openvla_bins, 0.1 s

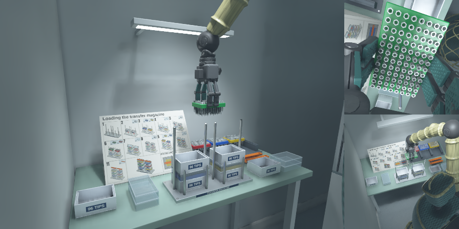R 141 -52 767, 1 98 20, 41 18 -90, 73. Base. Camera 423, 0 -98 -18

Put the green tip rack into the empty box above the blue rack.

115 129 114 128 128 128 140 128 128 128
